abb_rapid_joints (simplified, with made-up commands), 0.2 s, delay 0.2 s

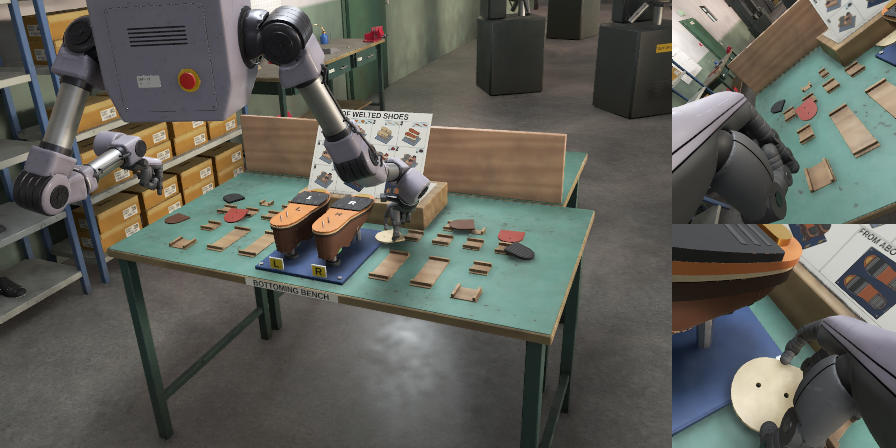R joints 14 19 56 54 -48 -43, 485 -367 17, -7 18 -98, 95 31 -1, 42, tips 15 9 119, 24 86 119, 5 45 63, -12 42 56, -27 39 52. L joints -38 15 135 10 -51 0, 306 288 220, 16 0 -99, -97 18 -15, 0, tips 21 -44 80, 20 -47 125, 5 -44 75, -11 -40 66, -27 -38 60. Torso joints 662. Base. Camera -1281 -614 837, 89 21 -40, 20 -98 -7
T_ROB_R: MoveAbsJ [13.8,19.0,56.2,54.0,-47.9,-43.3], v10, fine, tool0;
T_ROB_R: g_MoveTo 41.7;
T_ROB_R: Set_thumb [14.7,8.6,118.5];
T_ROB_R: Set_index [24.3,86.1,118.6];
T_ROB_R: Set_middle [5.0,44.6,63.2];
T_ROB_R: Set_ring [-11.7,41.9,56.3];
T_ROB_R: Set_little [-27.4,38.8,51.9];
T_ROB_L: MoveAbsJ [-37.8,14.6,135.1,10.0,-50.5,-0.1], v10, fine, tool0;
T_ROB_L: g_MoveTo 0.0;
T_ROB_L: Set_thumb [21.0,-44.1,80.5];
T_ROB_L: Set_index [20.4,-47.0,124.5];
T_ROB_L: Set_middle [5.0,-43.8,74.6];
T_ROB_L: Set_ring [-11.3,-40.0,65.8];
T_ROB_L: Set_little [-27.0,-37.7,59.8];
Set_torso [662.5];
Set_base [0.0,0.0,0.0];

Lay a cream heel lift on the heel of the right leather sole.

T_ROB_R: MoveAbsJ [10.9,21.5,63.0,53.9,-50.7,-39.1], v150, fine, tool0;
T_ROB_R: g_MoveTo 26.5;
T_ROB_R: Set_thumb [15.9,20.6,116.9];
T_ROB_R: Set_index [23.2,72.4,116.6];
T_ROB_R: Set_middle [5.0,44.9,63.1];
T_ROB_R: Set_ring [-11.6,43.5,55.6];
T_ROB_R: Set_little [-27.4,39.7,51.0];
T_ROB_L: MoveAbsJ [-37.7,14.5,135.1,10.0,-50.5,-0.2], v10, fine, tool0;
T_ROB_L: Set_thumb [21.5,-43.9,79.9];
T_ROB_L: Set_index [20.4,-47.6,124.8];
T_ROB_L: Set_middle [5.0,-43.8,74.5];
T_ROB_L: Set_ring [-11.2,-40.1,65.6];
T_ROB_L: Set_little [-27.0,-37.7,59.7];
Set_base [0.0,-0.2,0.0];
